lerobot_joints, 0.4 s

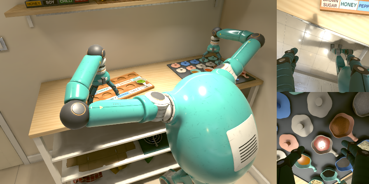R joints 82 116 -64 88 -68 85 -35, 403 -586 943, 0 2 -100, -86 -51 -1, 98, tips 0 -58 146, 12 57 147, -12 57 147. L joints 120 115 -62 127 -58 105 -45, 323 359 1056, 1 0 -100, 0 -100 0, 126, tips 0 75 145, 12 -74 147, -12 -74 147. Torso joints 392. Base. Camera -391 619 1578, 70 -45 -56, -57 -82 -4
{"right_j1.pos": 81.7, "right_j2.pos": 116.3, "right_j3.pos": -63.9, "right_j4.pos": 88.4, "right_j5.pos": -68.3, "right_j6.pos": 84.7, "right_j7.pos": -34.8, "right_grip.pos": 77, "right_thumb_x.pos": 0.0, "right_thumb_y.pos": -58.0, "right_thumb_z.pos": 145.6, "right_index_x.pos": 11.5, "right_index_y.pos": 57.0, "right_index_z.pos": 147.1, "right_middle_x.pos": -11.5, "right_middle_y.pos": 56.5, "right_middle_z.pos": 146.9, "left_j1.pos": 119.8, "left_j2.pos": 115.2, "left_j3.pos": -62.4, "left_j4.pos": 127.0, "left_j5.pos": -57.5, "left_j6.pos": 105.3, "left_j7.pos": -44.7, "left_grip.pos": 100, "left_thumb_x.pos": 0.0, "left_thumb_y.pos": 75.1, "left_thumb_z.pos": 145.4, "left_index_x.pos": 11.5, "left_index_y.pos": -74.1, "left_index_z.pos": 146.5, "left_middle_x.pos": -11.5, "left_middle_y.pos": -74.1, "left_middle_z.pos": 146.5, "t1.pos": 391.6, "forward.pos": 0.0, "left.pos": 0.0, "turn_left.pos": 0.0}

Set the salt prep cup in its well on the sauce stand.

{"right_j1.pos": 83.0, "right_j2.pos": 115.7, "right_j3.pos": -72.8, "right_j4.pos": 66.6, "right_j5.pos": -65.5, "right_j6.pos": 85.2, "right_j7.pos": -55.5, "right_grip.pos": 78, "right_thumb_x.pos": 0.0, "right_thumb_y.pos": -57.9, "right_thumb_z.pos": 145.5, "right_index_x.pos": 11.5, "right_index_y.pos": 57.4, "right_index_z.pos": 147.1, "right_middle_x.pos": -11.5, "right_middle_y.pos": 56.9, "right_middle_z.pos": 146.9, "left_j1.pos": 119.9, "left_j2.pos": 115.2, "left_j3.pos": -62.2, "left_j4.pos": 126.9, "left_j5.pos": -57.5, "left_j6.pos": 105.5, "left_j7.pos": -44.6, "left_grip.pos": 100, "left_thumb_x.pos": 0.0, "left_thumb_y.pos": 75.1, "left_thumb_z.pos": 145.4, "left_index_x.pos": 11.5, "left_index_y.pos": -74.1, "left_index_z.pos": 146.5, "left_middle_x.pos": -11.5, "left_middle_y.pos": -74.1, "left_middle_z.pos": 146.5, "t1.pos": 390.9, "forward.pos": 0.0, "left.pos": 0.0, "turn_left.pos": 0.0}
